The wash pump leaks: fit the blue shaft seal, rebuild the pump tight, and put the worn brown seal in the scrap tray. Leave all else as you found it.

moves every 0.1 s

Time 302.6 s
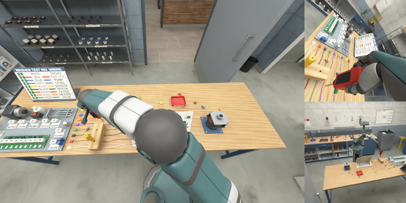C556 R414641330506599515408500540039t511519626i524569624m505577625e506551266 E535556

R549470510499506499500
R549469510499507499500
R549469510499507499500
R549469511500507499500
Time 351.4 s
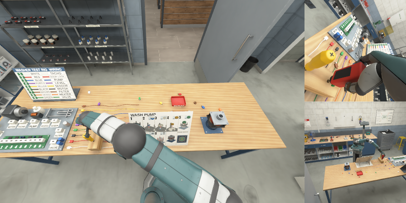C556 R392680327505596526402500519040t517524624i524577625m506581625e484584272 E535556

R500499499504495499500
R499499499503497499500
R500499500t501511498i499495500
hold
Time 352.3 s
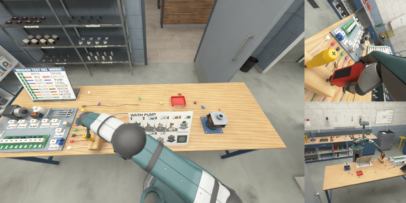C556 R392680327505595530401501515041t517523624i523577625m506580626e484583272 E535556

Rt500497500i500503500m500503500
Rt500496500i500506500m500506500
Rt499479500i500516500m500516500
Rt498474499i500515500
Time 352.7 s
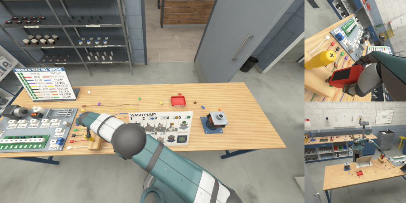C556 R392680327505595530401500515057t517514625i524584626m506587626e484583272 E535556

R500500500500500500500t498477498m500508499
Rt499493499
Rt500502500m500499500
hold
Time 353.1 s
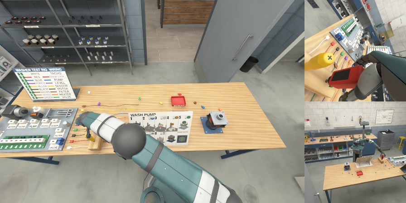C556 R392680327505595530401500515084t515496624i524595625m506595625e484583272 E535556

hold
hold
hold
R500491499
R500481499
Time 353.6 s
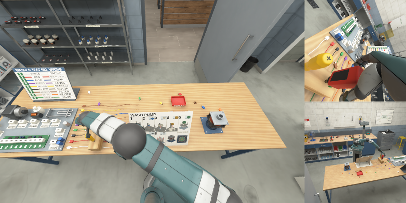C556 R392678327505595530401500515082t515498624i524595625m506595625e484583272 E535556

R500467500
R502459500
R506458502
R513465504500501500500
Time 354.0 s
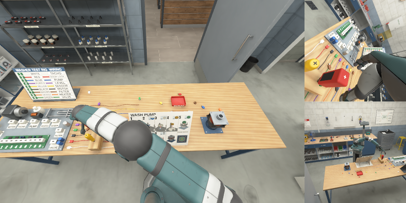C556 R393662328505595531401500515082t515498624i524595625m506595626e487574270 E535556

R526476509500503500500
R538487514499505499500
R547494517499507499500
R552496519499509500500
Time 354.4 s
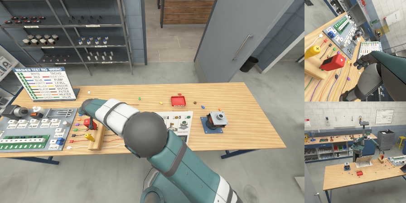C556 R410657333507595529403500523082t515498624i524595625m506595626e496562270 E535556

R554496519498510500500
R555497519498510500500
R555497520498511500500
R555497521498511500500
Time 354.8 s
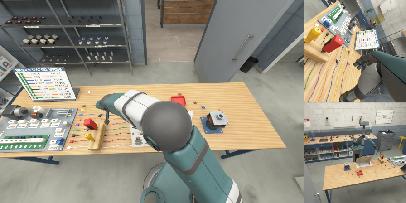C556 R433656341510596526407500538082t515498624i524595625m506595626e507553272 E535556

R555497521498512501500
R555497520498513502500
R553498519498513502500
R551500519498512501500
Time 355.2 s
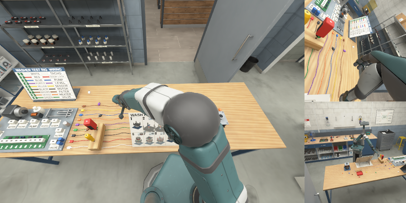C556 R454655348512597521416499554082t515498624i524595625m506595626e517547273 E535556

R551505520498513501500
R553509520498514502500
R554514520498515502500
R554517519498515503500
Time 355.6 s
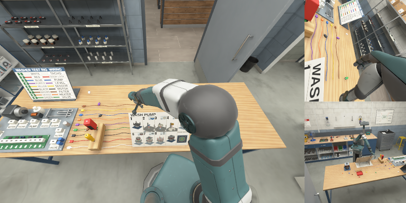C556 R476659356512598515429498570082t515498624i524595625m506595626e524546276 E535556

R553520519499515503500
R553520519499514502500
R553520519498515502500
R553520519498515503500
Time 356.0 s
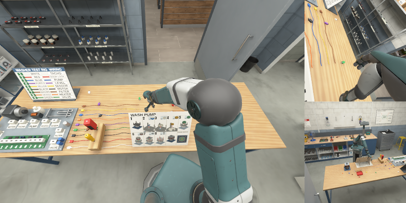C556 R497668364511599510446497584082t515498624i524595625m506595626e531548282 E535556

R553520519499515503500
R553520518499515502500
R554520518499515502500
R553520518499514502500
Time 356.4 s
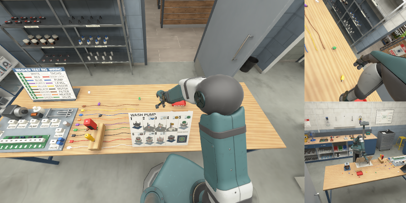C556 R519677371508599506466497594082t515498624i524595625m506595626e538553290 E535556

R553520519499514502500
R553520518499514502500
R553520518500514503500
R553520517500514502500
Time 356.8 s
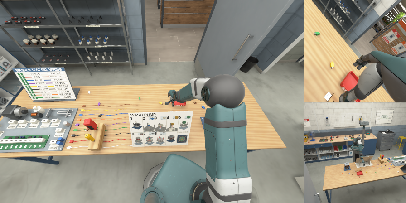C556 R540685379505600503486498599082t515498624i524595625m506595626e547560298 E535556

R553520517499513502500
R553520517499513502500
R553520517500512502500
R553520517500511501500
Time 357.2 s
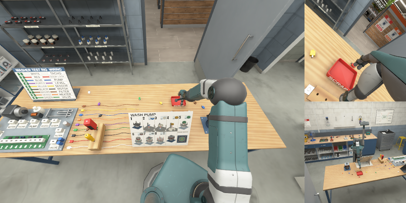C556 R561694386503600501505499600082t515498624i524595625m506595626e557569304 E535556

R553521517500511501500
R552521517500511501500
R551522517500510501500
R551523516500509501500
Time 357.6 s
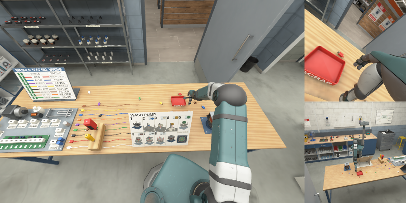C556 R582703393500600499520501598082t515498624i524595625m506595626e567581309 E535556

R549523515501508500500
R546521515501507500500
R537517512501505500500
R526512508501504500500
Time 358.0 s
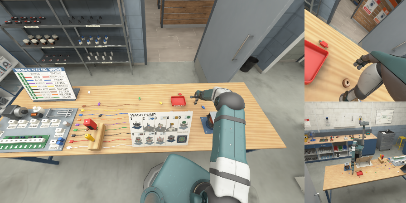C556 R599711399500600500529501596082t515498624i524595625m506595626e576595311 E535556

R514506504
R505502501
hold
hold
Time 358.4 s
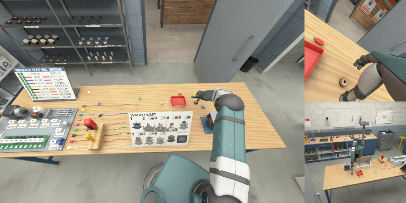C556 R602713400500600500530500595082t515498624i524595625m506595626e578598312 E535556

R500503500t500506500i500495500m500495500
R500507500
R501509500t500506500i500495500
R501509500t500506500i500495500m500495500
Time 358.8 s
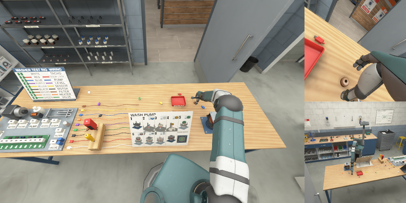C556 R602715400500600500530500595071t516504624i523590625m506590626e578600312 E535556

R501509500t500506500i500495500m500495500
R500509500500500500500t500506500i500495500m500495500
R500509500t500505500i500495500m500495500
R500509500t500505500i500495500m500495500
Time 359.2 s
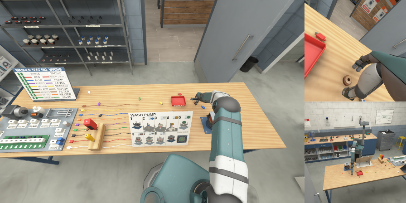C556 R602719400500600500530500595058t516511624i523583625m506584626e578603312 E535556

R500508500t500504500i500495500m500495500
R500508500t500504500i500495500m500495500
R500509500t500504500i500495500m500495500
R500509500t499504500i500495500m500495500
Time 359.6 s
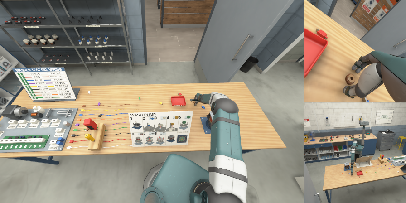C556 R602723400500600500530500595047t516515624i523577625m506578626e578607313 E535556

Rt499504500i500495500m500494500
Rt500504500i500495500m500495500
Rt500504500i500495500m500495500
Rt500504500i500495500m500494500
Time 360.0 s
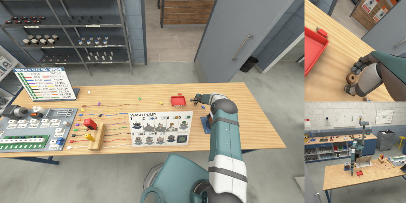C556 R602724400500600500530500595038t515519624i523572625m506572626e578608313 E535556

Rt500504500i500495500m500494500
Rt500504500i500495500m500494500
Rt500504500i500495500m500494500
Rt500504500i500495500m500494500
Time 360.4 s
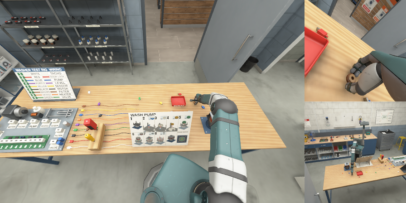C556 R602724400500600500530500595025t515524624i523565626m506564626e578608313 E535556

Rt500504500i500495500m500494500
Rt500501500i500495500m500499500
Rt500499500i500494500
Rt500504499i500499499m500497498
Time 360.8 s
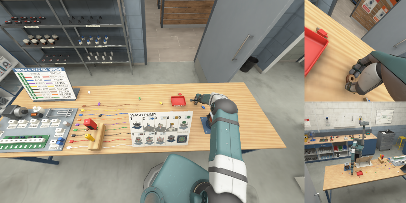C556 R602724400500600500530500595023t515524625i524560626m506562626e578608313 E535556

Rt501509498i500498499m500495498
Ri500500499
R500499500t501509498i499498499
R500492500i499497499
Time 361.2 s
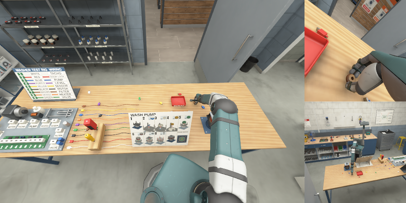C556 R602723400500600500530500595021t516526624i524561625m506562625e578608313 E535556

R500483500
R496474501500499500500t500508499m500495498
R489471501500498500500
R475477502500496500500
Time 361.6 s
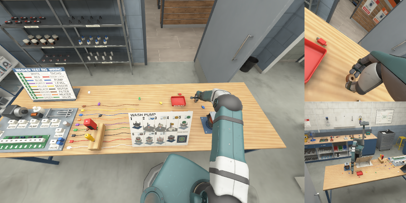C556 R599713400500600501529499596021t516526624i524561625m507562625e577599312 E535556

R461487503500494500500
R451494504499492500500
R446497505499491500500
R445498505500491500500
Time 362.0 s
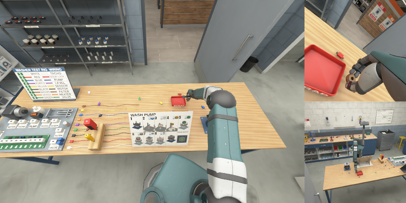C556 R578711402500600500517500599021t516526625i524561625m507562625e568594313 E535556

R448498505500492500500
R457498504500493500500
R469498503500495500500
R483499502
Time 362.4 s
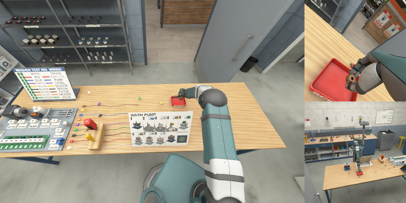C556 R563710403500600500508500600021t516526625i524561625m507562625e560593314 E535556

R493500501
hold
R499500500500500500500
hold
hold
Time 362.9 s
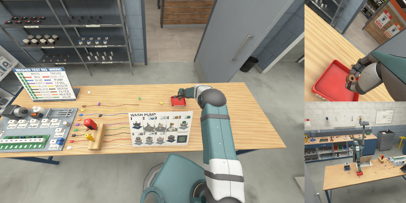C556 R562710404500600500508500600021t516526625i524561625m507562625e559593314 E535556

R500508500
R500516500
R500523499
R501525499
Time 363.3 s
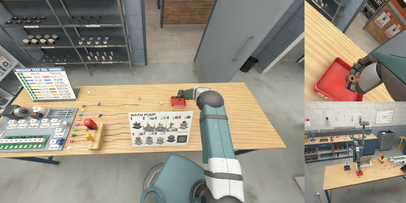C556 R562716404500600500508500600021t516526625i524561625m507562625e559598315 E535556

R501521499
R500514500
R500507500
hold
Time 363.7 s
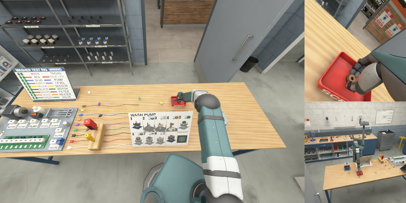C556 R562722403500600500508500600021t516526625i524561625m507562625e559604316 E535556

hold
hold
Rt500504499i500498499m500497499
Rt500501500i500499500m500499500
Rt500498500i500502500m500502500
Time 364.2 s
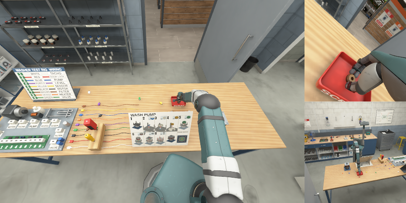C556 R562722403500600500508500600022t516525625i524561625m507562626e559604316 E535556

Rt500496500i500505500m500505500
Rt500494500i500510500m500510500
Rt500496500m500509500
Rt499500500m500505500
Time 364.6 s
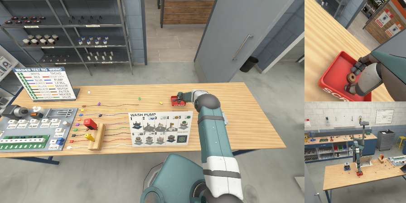C556 R562722403500600500508500600036t516520625i524571625m507571626e559604316 E535556

Rt500502500
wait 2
R500497500
R500492500
R500484500
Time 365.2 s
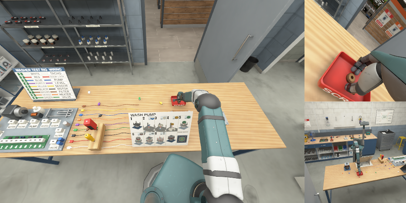C556 R562722403500600500508500600035t515522625i524572625m507572626e559602316 E535556

R500475500
R500466500
R500460500
R500457500
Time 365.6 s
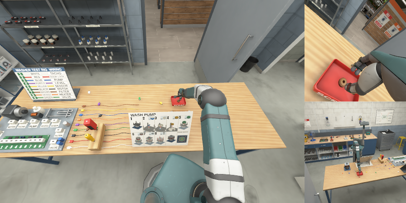C556 R562708404500600501508499600035t515522625i524572625m507572626e559591314 E535556

R500457500
R500462500
R500471500
R500482500
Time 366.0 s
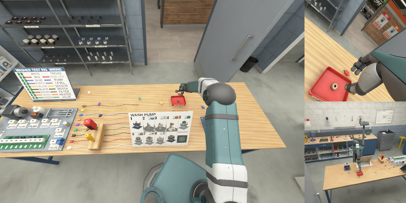C556 R562692404500600500508500600035t515522625i524572625m507572626e558580310 E535556

R500492500
hold
hold
hold
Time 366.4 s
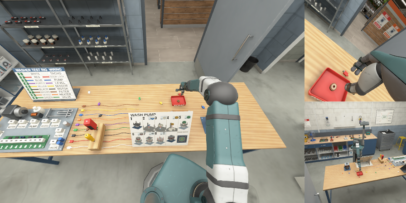C556 R562690403500600500508500600035t515522625i524572625m507572626e558578309 E535556

hold
hold
hold
hold
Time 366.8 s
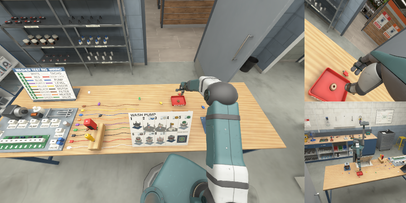C556 R562690403500600500508500600035t515522625i524572625m507572626e558578309 E535556

hold
hold
hold
hold
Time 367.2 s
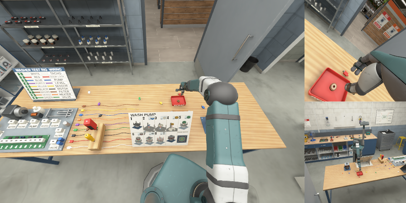C556 R562690403500600500508500600035t515522625i524572625m507572626e558578309 E535556

done
